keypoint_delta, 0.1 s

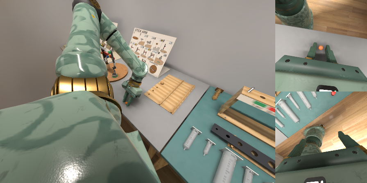R 290 204 -195, 0 100 0, 41 0 -91, 110. L -68 442 339, -39 86 -32, -64 0 77, 30. Base. Head 66 46. Camera 458, 0 72 70, 100 0 0

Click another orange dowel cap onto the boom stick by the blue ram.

R500500500 L499500500520501477482501523 B500500500
